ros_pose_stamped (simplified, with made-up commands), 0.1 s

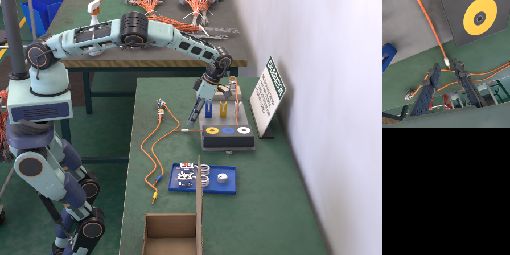R 550 -101 862, -35 12 -93, -32 -95 0, 32. Base. Camera 90 -1841 1887, 22 83 -51, 97 -24 2
pose: {position: {x: 0.5496, y: -0.1006, z: 0.8621}, orientation: {x: -0.970, y: 0.159, z: 0.183, w: 0.029}}
gripper: {position: 0.0319}
base: {forward: 0.0000, left: 0.0000, turn_left: 0.000}

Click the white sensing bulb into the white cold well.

pose: {position: {x: 0.5393, y: -0.0963, z: 0.8415}, orientation: {x: -0.973, y: 0.154, z: 0.172, w: 0.027}}
base: {forward: 0.0001, left: 0.0000, turn_left: 0.000}
